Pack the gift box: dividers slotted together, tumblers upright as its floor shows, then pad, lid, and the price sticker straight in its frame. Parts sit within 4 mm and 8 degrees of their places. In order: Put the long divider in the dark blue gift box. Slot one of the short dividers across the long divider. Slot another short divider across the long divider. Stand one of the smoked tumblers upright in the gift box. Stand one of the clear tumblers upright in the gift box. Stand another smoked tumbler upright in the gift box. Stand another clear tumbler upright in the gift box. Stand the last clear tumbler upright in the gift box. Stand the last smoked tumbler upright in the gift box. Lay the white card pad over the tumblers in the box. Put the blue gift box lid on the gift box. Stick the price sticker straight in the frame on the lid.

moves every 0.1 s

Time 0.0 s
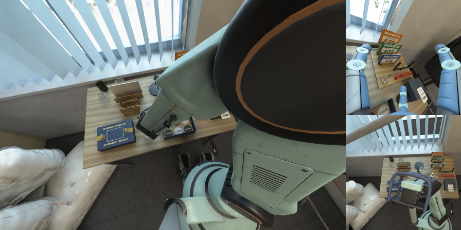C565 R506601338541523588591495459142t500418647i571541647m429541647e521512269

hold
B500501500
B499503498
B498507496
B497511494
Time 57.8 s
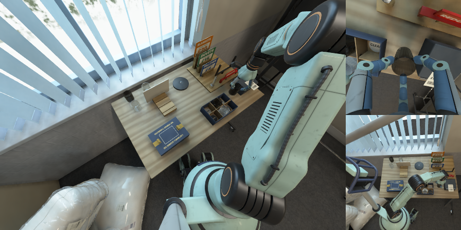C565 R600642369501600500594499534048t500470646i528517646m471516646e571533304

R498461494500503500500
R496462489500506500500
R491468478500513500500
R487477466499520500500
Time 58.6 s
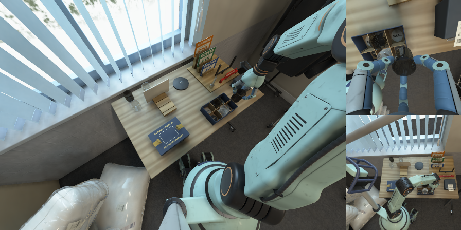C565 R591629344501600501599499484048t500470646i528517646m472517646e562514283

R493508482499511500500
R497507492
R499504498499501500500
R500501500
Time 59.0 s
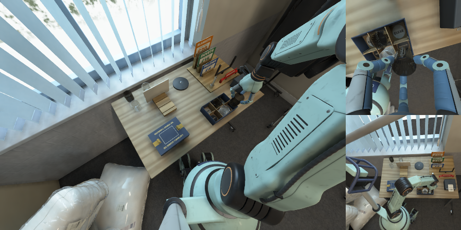C565 R590632340501600500597499477048t500470646i528517646m472517646e561513281

hold
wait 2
R500508500
R499516500
R499520500
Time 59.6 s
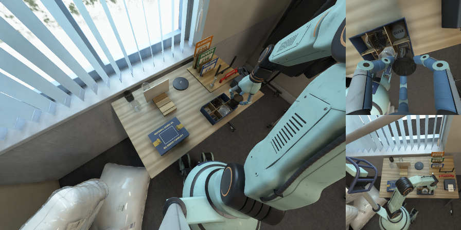C565 R590635340501600499597499477048t500470646i528517646m472517646e562514283

R499522500
R499524500
R500524500m522490491
R500521499
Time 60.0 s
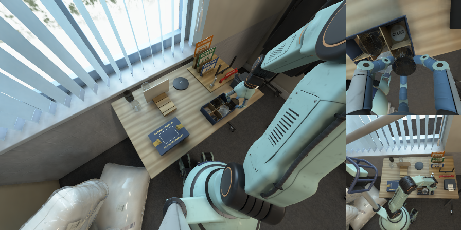C565 R589646340501600499597499477048t500470646i528517646m472517646e564518289

R500517500
R500512500
R500508500
hold
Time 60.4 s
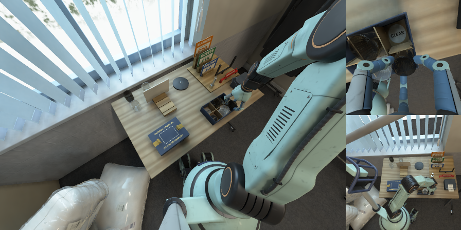C565 R589651340501600499597499477048t500470646i528517646m472517646e565521293

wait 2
R500500500t500512496i484491494m516492494
Rt500504499i494497499m506497499
Rt500499500i501500500m499501500
Rt500497500i503501500m497502500
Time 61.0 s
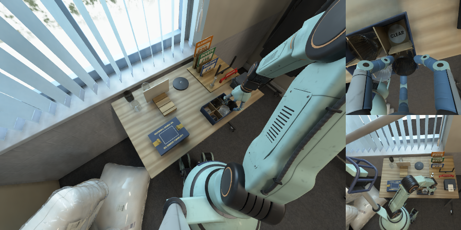C565 R589652340501600500597499477050t500469646i529517647m471518646e565521293

Rt500495500i504502500m496502500
Rt500481500i515508500m485508500
Ri513507500m487507500
Rt500488500
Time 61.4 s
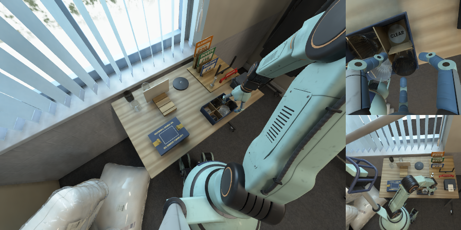C565 R589652340501600500597499477081t500451647i542524647m458524647e565521293

hold
Ri501501500m499500500
R500498500
R500488500
R499475500
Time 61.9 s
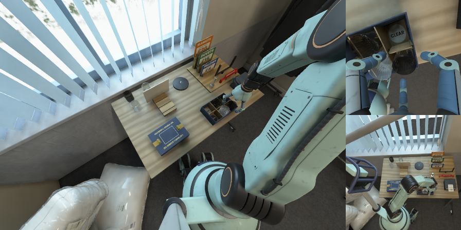C565 R589649340501600499597499477085t500450647i544525647m456525646e565520291

R495465501501499500500
R488461503503497501500
R475465507505494501500
R462470511507490502500
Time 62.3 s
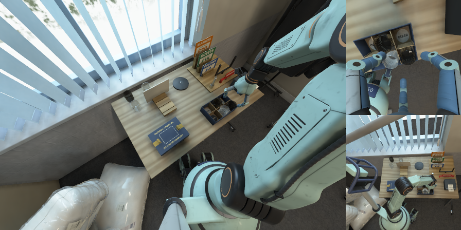C565 R583634342500600504598501482085t500450647i544525647m456525646e559512281

R450482513509487502500
R442492515510486501500
R439497516510485501500
R439498516510485500500
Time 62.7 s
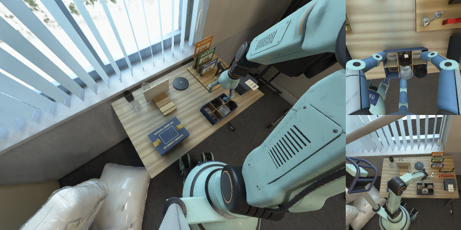C565 R563629348497599516600503500085t500450647i544525647m456525646e552509274

R439500516508485499500
R439500517507485499500
R438500517505485498500
R438501517504485498500
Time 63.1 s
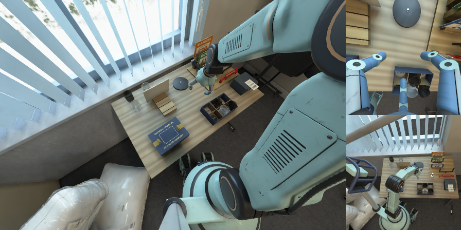C565 R532628356495596527597498525085t500450647i544525647m456525646e546510276

R438501518502484497500
R439502517500485496500
R438503517499485496500
R437503518498485496500
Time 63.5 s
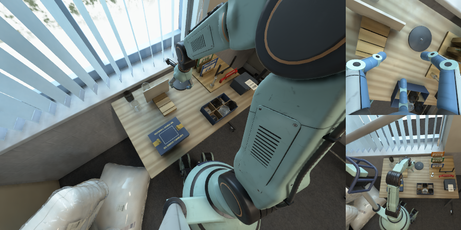C565 R509628362495596526590493544085t500450647i544525647m456525646e536515284

R437503519496485496500
R438503518494485496500
R439503518492485496500
R440504518491485497500
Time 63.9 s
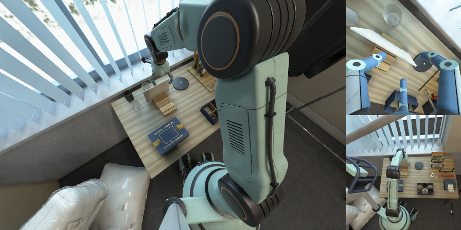C565 R478629371497599516575492566085t500450647i544525647m456525646e521528296

R440506518491485497500
R445509517491486497500
R459517513493490499500
R474526508496494500500
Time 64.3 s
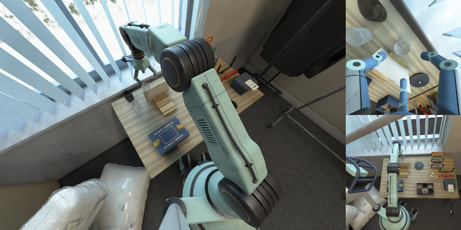C565 R455634377500600501560499580085t500450647i544525647m456525646e505553307

R488523505499497500500
R496515502
R500507501
hold
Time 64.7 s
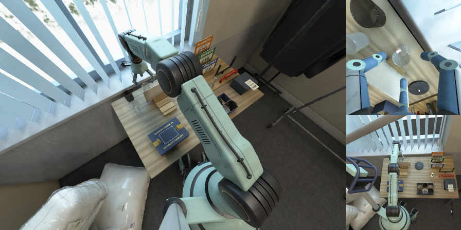C565 R452642378500600500558500582085t500450647i544525647m456525646e502561310

hold
hold
hold
R501508498t500505500i496497500m505497500
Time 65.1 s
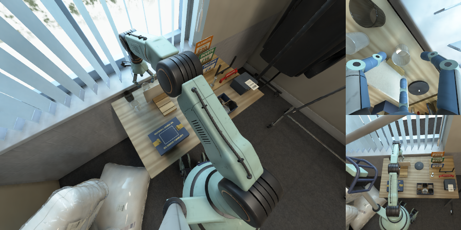C565 R452642378500600501558499582084t500450647i544525647m457525646e502561309

R502516496499500500500
R502519497t500505500i496497500
R501519498t500505500i496498500m504498500
R500515499t500505500i496498500m504498500
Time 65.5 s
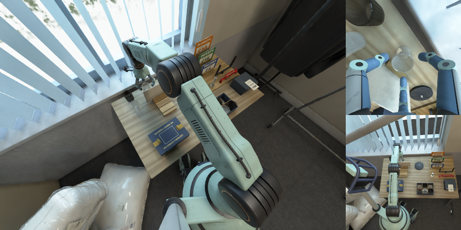C565 R453650377500600499558500582072t500457647i539522647m462522646e502563310

R500510499t500505500i495498500m504498500
R500505500t500505500i495498500m504498500
Rt500505500i496497500m504497500
Rt500505500i496497500m504497500
